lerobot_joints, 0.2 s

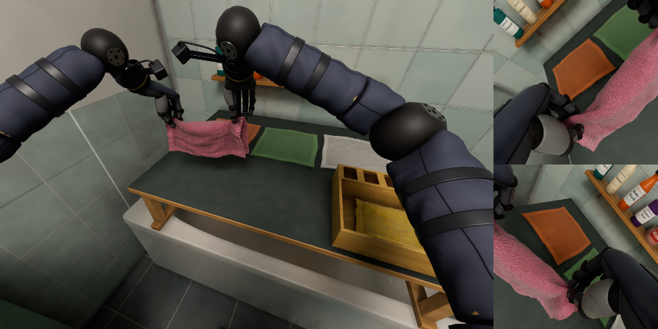R joints 102 11 -71 79 63 -98 62, 607 4 243, 0 0 -100, 100 -1 0, 0, tips 17 46 121, 19 62 126, 5 59 125, -12 54 122, -28 55 109. L joints 99 39 -75 79 83 -78 15, 646 187 211, -2 1 -100, -90 43 2, 0, tips 16 -46 120, 21 -63 125, 4 -60 124, -12 -56 122, -27 -58 109. Torso joints 542. Base. Head -3 39. Camera 136 -5 465, 78 -4 -63, -5 -100 0
{"right_j1.pos": 101.7, "right_j2.pos": 11.4, "right_j3.pos": -71.1, "right_j4.pos": 78.6, "right_j5.pos": 62.7, "right_j6.pos": -97.5, "right_j7.pos": 61.5, "right_grip.pos": 0, "right_thumb_x.pos": 16.5, "right_thumb_y.pos": 46.2, "right_thumb_z.pos": 121.3, "right_index_x.pos": 19.5, "right_index_y.pos": 62.1, "right_index_z.pos": 126.0, "right_middle_x.pos": 4.6, "right_middle_y.pos": 58.7, "right_middle_z.pos": 125.1, "right_ring_x.pos": -12.5, "right_ring_y.pos": 53.7, "right_ring_z.pos": 121.9, "right_little_x.pos": -27.8, "right_little_y.pos": 55.4, "right_little_z.pos": 109.4, "left_j1.pos": 99.3, "left_j2.pos": 39.2, "left_j3.pos": -74.6, "left_j4.pos": 79.2, "left_j5.pos": 83.4, "left_j6.pos": -77.6, "left_j7.pos": 15.5, "left_grip.pos": 0, "left_thumb_x.pos": 16.2, "left_thumb_y.pos": -46.4, "left_thumb_z.pos": 120.5, "left_index_x.pos": 20.7, "left_index_y.pos": -62.6, "left_index_z.pos": 125.1, "left_middle_x.pos": 4.2, "left_middle_y.pos": -60.4, "left_middle_z.pos": 124.3, "left_ring_x.pos": -12.5, "left_ring_y.pos": -56.5, "left_ring_z.pos": 121.8, "left_little_x.pos": -27.2, "left_little_y.pos": -58.0, "left_little_z.pos": 109.2, "t1.pos": 541.8, "forward.pos": 0.0, "left.pos": 0.0, "turn_left.pos": 0.0, "pan.pos": -2.9, "tilt.pos": 38.9}

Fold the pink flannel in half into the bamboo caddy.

{"right_j1.pos": 101.7, "right_j2.pos": 11.4, "right_j3.pos": -71.1, "right_j4.pos": 78.6, "right_j5.pos": 62.7, "right_j6.pos": -97.6, "right_j7.pos": 61.6, "right_grip.pos": 0, "right_thumb_x.pos": 19.2, "right_thumb_y.pos": 67.4, "right_thumb_z.pos": 110.0, "right_index_x.pos": 19.6, "right_index_y.pos": 41.7, "right_index_z.pos": 117.9, "right_middle_x.pos": 4.6, "right_middle_y.pos": 50.9, "right_middle_z.pos": 121.5, "right_ring_x.pos": -12.5, "right_ring_y.pos": 53.6, "right_ring_z.pos": 121.9, "right_little_x.pos": -27.5, "right_little_y.pos": 56.1, "right_little_z.pos": 109.4, "left_j1.pos": 99.3, "left_j2.pos": 39.2, "left_j3.pos": -74.6, "left_j4.pos": 79.2, "left_j5.pos": 83.5, "left_j6.pos": -77.6, "left_j7.pos": 15.4, "left_grip.pos": 0, "left_thumb_x.pos": 19.1, "left_thumb_y.pos": -65.5, "left_thumb_z.pos": 110.4, "left_index_x.pos": 20.5, "left_index_y.pos": -45.2, "left_index_z.pos": 118.9, "left_middle_x.pos": 4.6, "left_middle_y.pos": -53.3, "left_middle_z.pos": 121.3, "left_ring_x.pos": -12.5, "left_ring_y.pos": -57.1, "left_ring_z.pos": 121.8, "left_little_x.pos": -27.1, "left_little_y.pos": -57.9, "left_little_z.pos": 109.2, "t1.pos": 541.8, "forward.pos": -0.1, "left.pos": 0.0, "turn_left.pos": 0.0, "pan.pos": -2.8, "tilt.pos": 38.9}
